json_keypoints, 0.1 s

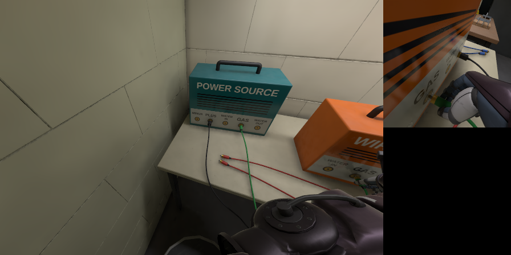R 6 -718 866, 41 -17 -90, -67 -72 -18, 10, tips 11 27 104, 19 50 105, 6 49 104, -9 36 47, -18 35 43. Base. Head -28 43. Camera 122 -42 1360, 65 -34 -68, -46 -89 0
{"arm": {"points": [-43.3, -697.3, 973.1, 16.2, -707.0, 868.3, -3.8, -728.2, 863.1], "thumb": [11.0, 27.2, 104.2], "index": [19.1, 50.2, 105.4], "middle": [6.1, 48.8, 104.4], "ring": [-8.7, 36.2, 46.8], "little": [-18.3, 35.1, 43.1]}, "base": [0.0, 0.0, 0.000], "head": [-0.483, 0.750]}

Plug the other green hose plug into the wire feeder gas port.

{"arm": {"points": [-40.7, -699.5, 972.5, 15.8, -712.7, 867.0, 2.4, -727.1, 863.5], "thumb": [15.7, 48.2, 96.3], "index": [17.7, 39.0, 101.4], "middle": [5.0, 39.6, 100.1], "ring": [-9.0, 35.5, 47.1], "little": [-18.0, 35.1, 43.2]}, "base": [-0.1, 0.0, 0.000]}
